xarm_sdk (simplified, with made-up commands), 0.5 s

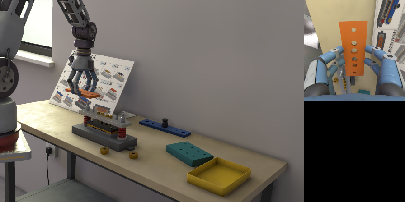R 664 285 948, 0 0 -100, 92 40 0, 49, tips 19 -33 146, 18 32 146, -18 32 146, -18 -33 146. Camera 214 -1160 1308, 46 85 -25, 89 -46 8
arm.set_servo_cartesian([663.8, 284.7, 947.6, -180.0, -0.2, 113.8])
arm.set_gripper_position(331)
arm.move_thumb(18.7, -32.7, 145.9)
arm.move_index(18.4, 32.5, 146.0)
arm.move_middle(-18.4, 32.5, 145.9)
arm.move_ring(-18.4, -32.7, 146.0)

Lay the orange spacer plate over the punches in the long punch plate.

arm.set_servo_cartesian([680.4, 169.3, 967.2, -179.8, 0.0, 113.8])
arm.set_gripper_position(233)
arm.move_thumb(18.6, -1.8, 134.3)
arm.move_index(18.4, -12.0, 126.3)
arm.move_middle(-18.4, -11.0, 126.2)
arm.move_ring(-18.4, 11.4, 127.1)
